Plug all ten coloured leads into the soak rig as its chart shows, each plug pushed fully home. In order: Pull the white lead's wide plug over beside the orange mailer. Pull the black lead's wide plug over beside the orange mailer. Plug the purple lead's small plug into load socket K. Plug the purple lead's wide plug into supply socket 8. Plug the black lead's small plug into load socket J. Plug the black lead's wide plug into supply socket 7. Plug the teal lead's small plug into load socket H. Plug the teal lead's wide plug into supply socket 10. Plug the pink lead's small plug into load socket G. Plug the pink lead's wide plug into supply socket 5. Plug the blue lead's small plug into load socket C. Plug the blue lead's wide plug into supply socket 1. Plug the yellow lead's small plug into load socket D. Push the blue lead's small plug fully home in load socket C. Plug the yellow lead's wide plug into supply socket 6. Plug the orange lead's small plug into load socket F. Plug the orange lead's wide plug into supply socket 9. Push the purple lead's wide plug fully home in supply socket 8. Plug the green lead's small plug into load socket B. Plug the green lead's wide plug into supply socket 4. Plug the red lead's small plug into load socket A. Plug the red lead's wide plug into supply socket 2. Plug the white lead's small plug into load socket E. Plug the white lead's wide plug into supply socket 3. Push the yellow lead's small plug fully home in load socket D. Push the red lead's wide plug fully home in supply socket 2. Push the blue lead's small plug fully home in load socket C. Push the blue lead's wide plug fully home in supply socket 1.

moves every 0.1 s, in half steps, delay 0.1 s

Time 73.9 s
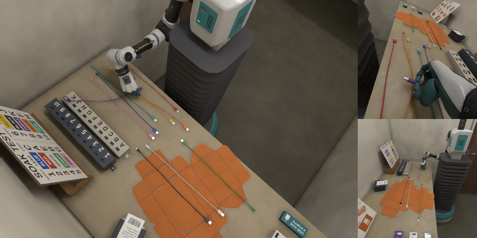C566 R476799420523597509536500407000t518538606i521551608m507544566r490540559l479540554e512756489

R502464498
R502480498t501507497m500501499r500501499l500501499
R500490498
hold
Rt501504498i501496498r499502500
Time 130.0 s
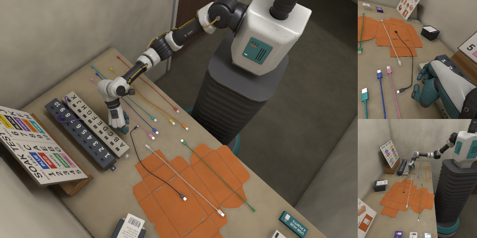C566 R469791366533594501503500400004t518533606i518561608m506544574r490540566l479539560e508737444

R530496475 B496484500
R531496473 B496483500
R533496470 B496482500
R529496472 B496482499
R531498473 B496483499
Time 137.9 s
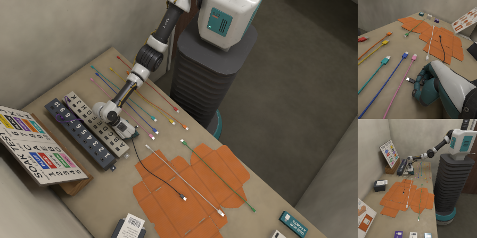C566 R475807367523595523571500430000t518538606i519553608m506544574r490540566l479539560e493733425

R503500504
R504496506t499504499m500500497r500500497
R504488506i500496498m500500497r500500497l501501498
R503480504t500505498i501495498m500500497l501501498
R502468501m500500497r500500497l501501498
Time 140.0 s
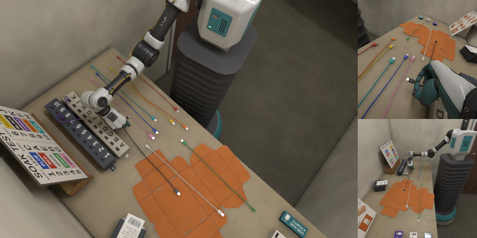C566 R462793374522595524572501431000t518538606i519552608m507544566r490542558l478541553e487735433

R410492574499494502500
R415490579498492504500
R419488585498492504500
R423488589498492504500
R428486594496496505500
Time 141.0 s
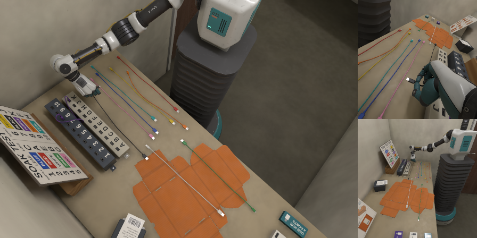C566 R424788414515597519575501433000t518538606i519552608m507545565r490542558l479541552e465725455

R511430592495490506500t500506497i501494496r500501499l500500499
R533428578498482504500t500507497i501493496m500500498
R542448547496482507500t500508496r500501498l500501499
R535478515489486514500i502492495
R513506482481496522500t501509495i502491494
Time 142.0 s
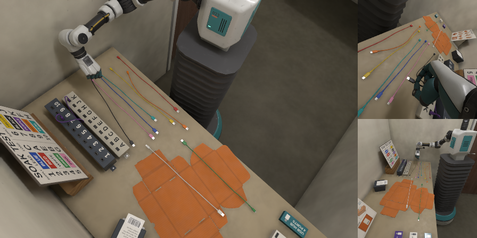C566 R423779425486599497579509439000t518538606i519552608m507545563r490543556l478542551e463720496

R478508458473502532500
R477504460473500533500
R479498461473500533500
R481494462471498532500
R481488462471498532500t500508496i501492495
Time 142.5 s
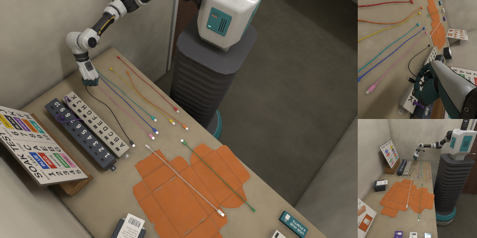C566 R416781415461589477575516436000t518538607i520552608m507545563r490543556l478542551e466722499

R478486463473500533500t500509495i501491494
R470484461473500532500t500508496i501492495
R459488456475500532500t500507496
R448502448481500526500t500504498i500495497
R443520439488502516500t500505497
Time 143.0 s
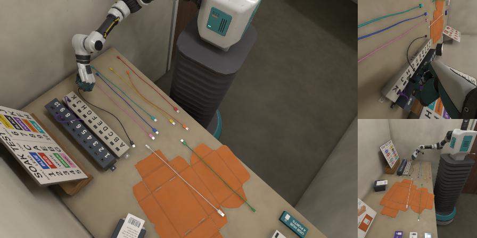C566 R409778406441570459571520432000t518538607i521552608m507545563r490543556l478542551e469725500

R453534437495500506500t500506497i499494496
R471542441497498501500t501507496i501493496
R485542457t501508496i502492495
R493538474501498498500
R496522489t501509495i502491494
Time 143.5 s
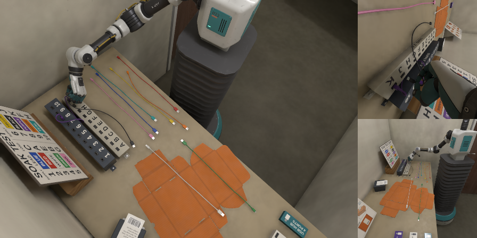C566 R398785392437563455570520431000t517538607i519552608m507545563r490543556l478542551e472734479

Rt501507497i501493496
R503498499t500504497i500495497
hold
Rm500500501r500500501l500499501
Rt501505498
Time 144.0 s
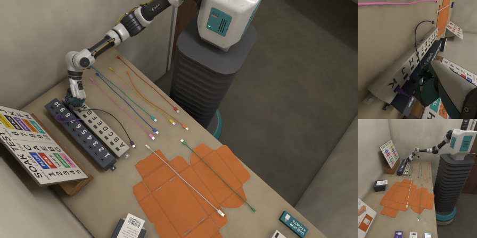C566 R398789391438564455570520432000t517538607i519552608m507545563r490543556l478542551e472735474

hold
R508482506
R516460517499502502500
R525438526499500502500
R533432527499498502500
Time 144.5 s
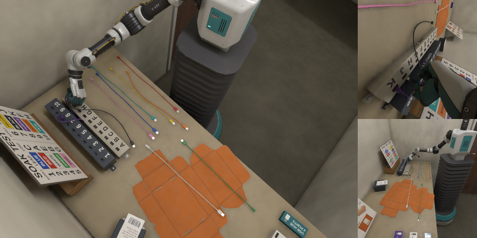C566 R399786392437564455570520432000t517538607i519552608m507545564r490543557l478541552e472735478

R533436523497494501500t501506497i501494497
R530450517496492503500t501507496i501494496l501500499
R519464511t501508496i502493495m500500499r500500499
Rt501507497i501494496l500501499
Rt501505498i501495497
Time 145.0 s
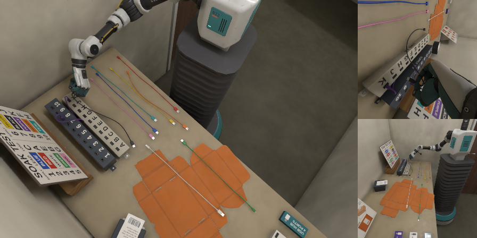C566 R405774397438562452572520434000t517538607i519552608m507545564r490543557l478541551e469729493

Rm500500501
Rr500500501l501500501
R503496499l501499501
hold
R504496495500498500500
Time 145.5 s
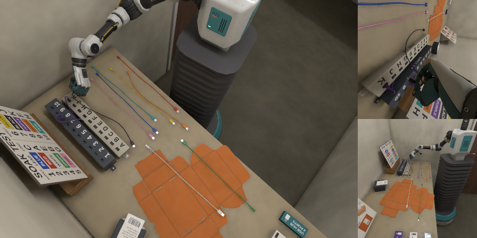C566 R405773397438562452572520434000t517538607i520552609m507545564r490543557l478542552e469728494

R509496491 B500499497
R514498485500496500500 B501497494
R520498477500496500500 B502496490
R522498468500494500500 B503495488
R528496460500494500500 B503493485
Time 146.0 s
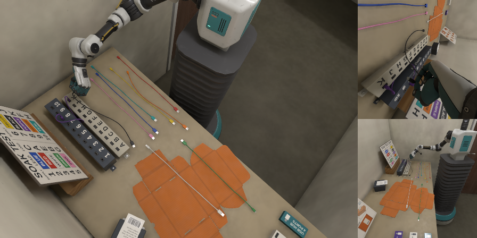C566 R405773397438562451573520434000t517538607i520552609m507545564r490543557l478541552e469730493

R534496454500492500500 B503492482
R539496452500492500500 B503491480
R544498447500490500500 B504491478
R545496443500490500500 B505490477
R545498440500490500500 B505490477
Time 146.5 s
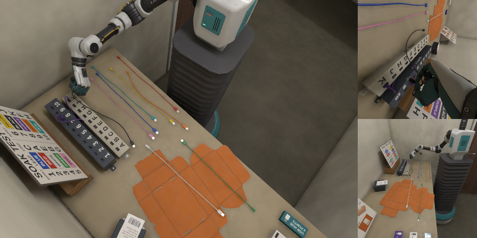C566 R405773398438562451572520434000t518538607i520552609m507545564r490543557l478541552e472736491

R546496438500490500500 B504490476
R547496440500490500500 B504490476
R547494442500490500500 B504490477
R545496445500490500500 B504490478
R540498449500492500500 B504491479
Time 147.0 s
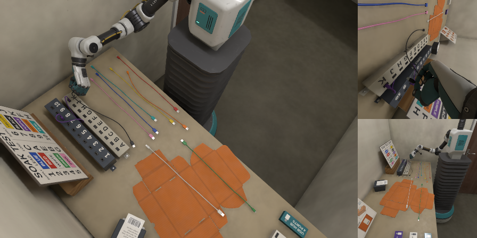C566 R405773397438562451572520434000t518538607i520552609m507545564r490543557l478541552e475743487

R536498454500492500500 B504492481
R532496457500492500500 B503493484
R528496464 B502494486
R523496473500496500500 B502495489
R519496482 B502497492
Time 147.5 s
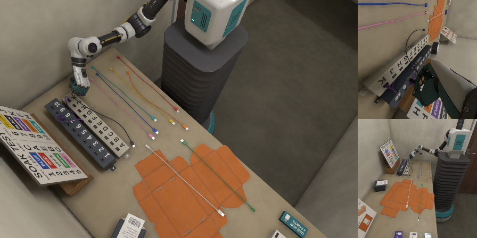C566 R404773397438562451572520434000t518538607i520552609m507545564r490543557l478541552e478746483

R511496488 B501498496
hold
hold
hold
R493518486494500507500
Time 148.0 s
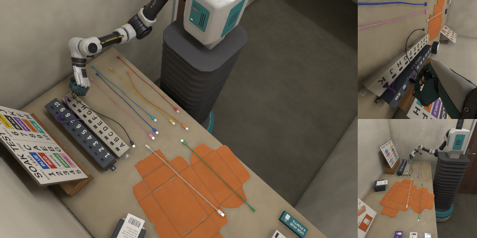C566 R405773397438562452572520433000t518538607i520552609m507545564r490543557l478541552e478747482

R483542474489502514500
R478560467488502520500
R480558469488504520500t500506496i500494496
R485552476490504518500t501507496r499500499
R491542484492504517500i501493495m500500499l500501499
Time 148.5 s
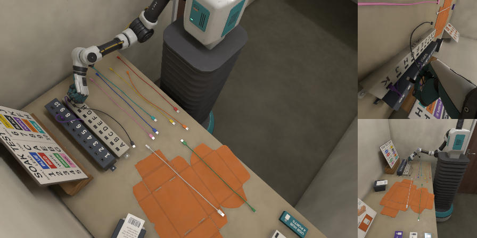C566 R400784391431551448568522431000t517538607i519552608m507545564r490543557l478541552e480748477

R495522493t502509495i502492495
R501508496t501506497i501495497
Rt501505497
Rm500500501l500499501
Rr500500501
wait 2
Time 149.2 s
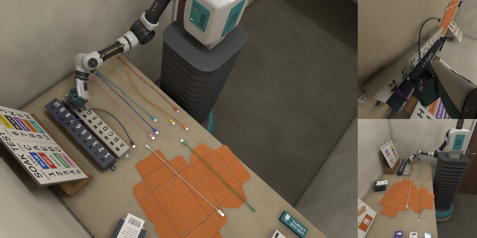C566 R399788390427545448566525429000t517538607i519552608m507545564r489543557l478541552e482748475

R502502500508504502500
R500508498514508503500i501496497m500500501r500499500
R501508496514506503500r500499501l501500501
R501506494t501504498m500499502
R501504496i501496498
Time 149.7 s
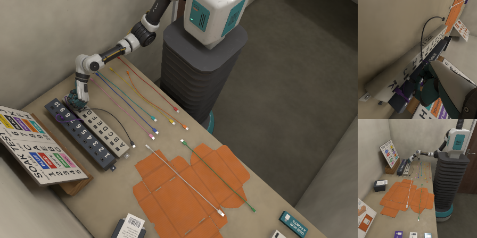C566 R398790390425548453564530429000t517538607i519552608m507545565r490542558l478541552e483748472

R501502494r500500501
R501498494498502500500
R503498495498502498500
R503498497498500498500
hold
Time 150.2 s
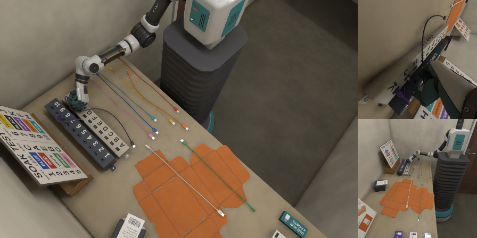C566 R398791388425548454563529428000t517538607i520552608m507544566r490542559l478541553e483748471

hold
hold
R508496502492498507500
R511496504485496513500
R510496508483494513500
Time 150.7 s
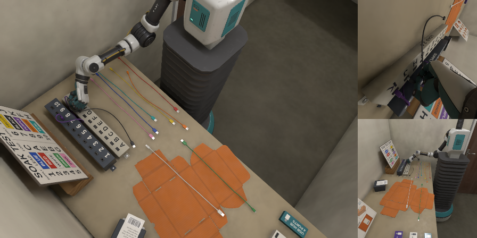C566 R399791388425546452564529428000t517538607i520552608m507544566r490542559l478541553e483748471

R507496508486496507500i500496497l501500501
R505498507488492497500t501505497i500495497r500500499l501500500
R503500505490490492500t501504498i501496498
R500500508488492487500i501496498r501500500
R500502508489498485500i501496497
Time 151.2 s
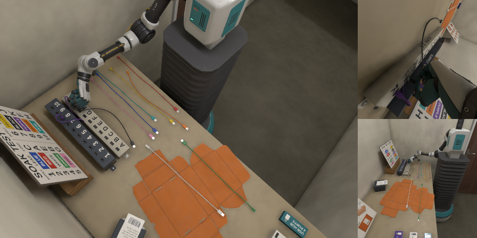C566 R400790389428539443567521429000t517538607i519552609m507544566r490542558l479541553e482748477

R503504513484494486500t501505497i500495497
R505504515481490492500t502506497m500501499r499500499l500500499
R503504515484490497500i501494496m500501498r499501498
Rt502508496i502493495l500501498
Rm500500498r500501498l500501499
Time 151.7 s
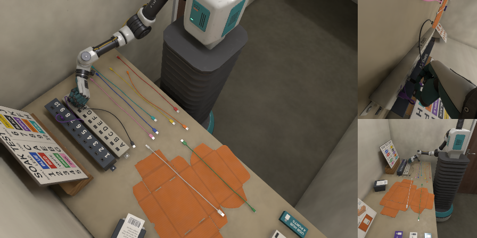C566 R400790392433536435572508431000t517538607i519552609m507545565r490542558l479541552e477746481

hold
hold
Rt501506497i498494496
Rt501507497i498493496
R503504503t502510495i499490494
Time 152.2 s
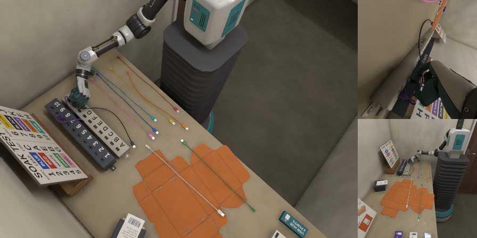C566 R400791392434536435572508431000t516539606i521552609m507545563r490543556l478542551e477746482

R503508503t503512493i502488491
R503514505
R505518507
R504522509
R506526511502500498500
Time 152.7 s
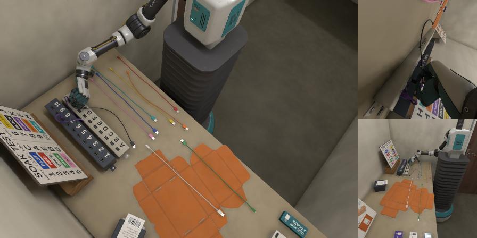C566 R399792392434535434572508431000t515539606i519552609m507545563r490543556l478542551e476746481

R505526513
R507526514
R506520510
R503506503
hold
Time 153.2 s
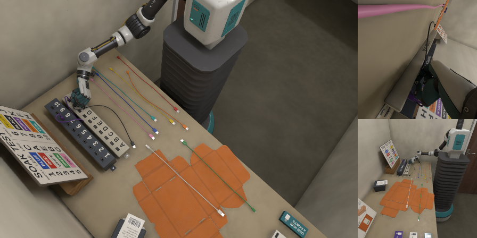C566 R400796394434537435572508431000t513540605i519551608m507545563r490543556l478542551e476745481

hold
R504498499
R504496501
R502492500
R500490500
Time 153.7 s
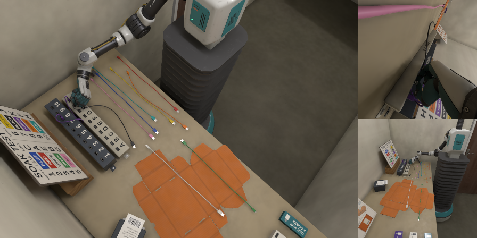C566 R400796394434537435572508431000t513540605i519551608m507545563r490543556l478542551e476746481

R500486500
R502482498502500500500t505508496i502491494
R502476492514502501500t504505498i501494497m500501499r500500499l500500499
R501468484528502504500
R501464478536504506500i501494496
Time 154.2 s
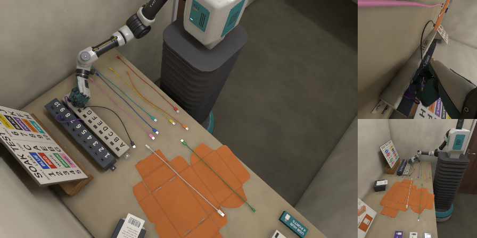C566 R399793393434540437572512432000t514540606i519551608m507545562r490543556l478542551e477746482

R498464479536504506500t505507497i502493495
R499476485526504503500t504506498i501494496
Rt504505498
hold
R502496500
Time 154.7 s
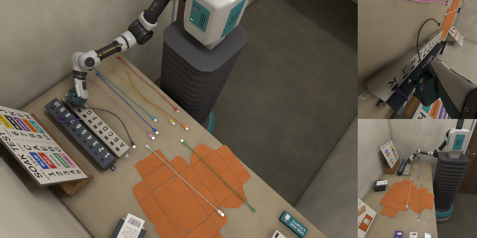C566 R399788390431550447570527434000t514539606i519551608m507545562r490543556l478542550e480747474

hold
hold
hold
R514470509500502500500
R525446518502504498500t504504498i501495497m500499501l500500501
R522436523509510494500r500500501
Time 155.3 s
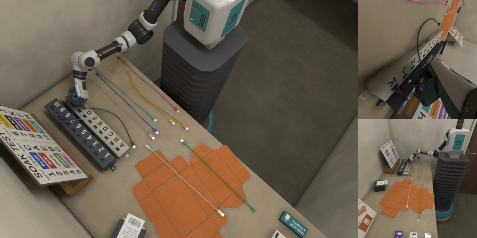C566 R399787391431550448570527434000t514539606i519551608m507545562r490543556l478542550e480747474

R510444522519520490500m500499502
R496458518523528489500
R489468514523534489500t503505497i501494496
R485474511521536490500t503506497m500501499
R485476513518536492500t503505498
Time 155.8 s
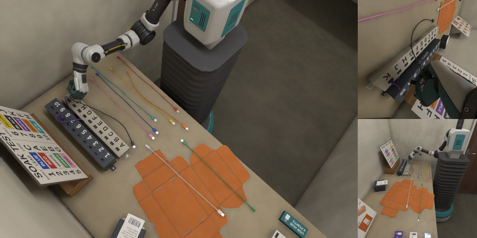C566 R401776396428560466561531427000t514539606i519551608m507544564r490543557l478542551e483748473

R487480514518536492500r500500499
R489484512516538493500t504504499i501496498l501500500
R492486510515540495500m500499502r500500501l501499501
R494490509515540497500i501496497
R496490507515538499500t503505498i501495497
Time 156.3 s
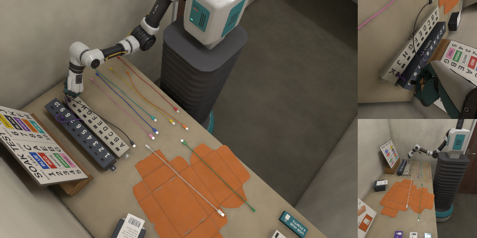C566 R397773400427568497539538417000t515539606i519551609m507545563r490543556l478542551e484746463

R499492504516538501500i501495496
R504494501516540503500m500500499
R506498499516540503500r499500499
R509498496513540507500t503506497i501494496m500501499l500501499
R509498494512538509500t503507497
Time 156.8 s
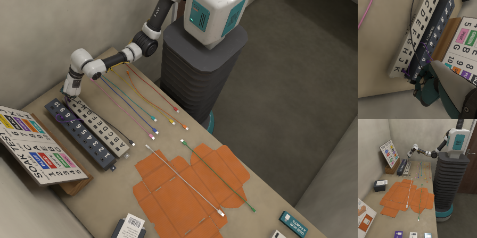C566 R396772403431566528512549414000t515539606i520551608m507544564r490543557l478541552e487744452

R513500488512538513500t503506497m500501499
R514500483511536517500i500495496r500501499
R518504475510534521500t502504498i500495497
R519502467507532524500i500496497m500499501
R521502461505526526500m500499502r500499501l501499501
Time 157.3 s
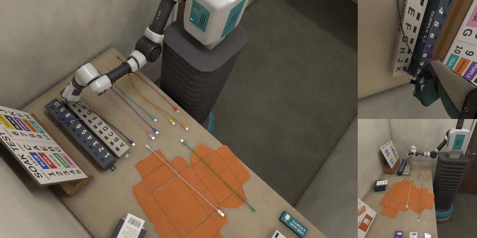C566 R399773401437556554481556419000t515539606i519551608m507545563r490543556l478542551e491740442

R521498461503518525500t503503499m500499503r500499502l501499502
R516498473
Rr500499502
R502496498500500502500m500500501l500500501
hold
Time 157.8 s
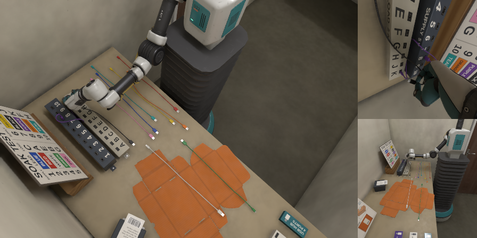C566 R402773394437545563462554424000t515539606i519551608m507544566r490542558l479541553e495737436

R502496500
hold
R502496500
R502496502 B500500501
R499496506500502500500 B499500502
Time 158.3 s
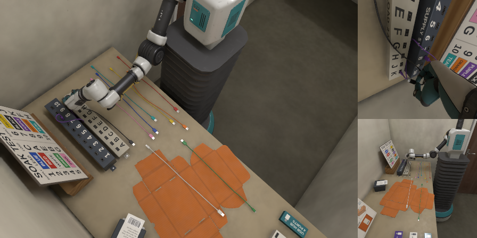C566 R402773394437545563462553424000t515539606i519551608m507544566r490542559l478541554e495737436

R498496508 B499501504
R496496511 B499501505
R493496513500502500500 B499501506
R490498516500504500500 B498501507
R487496520 B498502509
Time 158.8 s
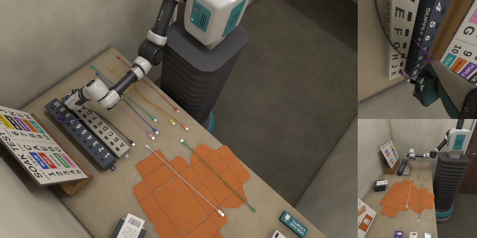C566 R402773394437545563462553424000t516539606i519551608m507544566r490542559l478541554e494738436

R487496522500504500500 B497502510
R486496523500506500500 B497502511
R485496527500506500500 B497502512
R482496530500506502500 B497502514
R479496532501506502500 B496502515
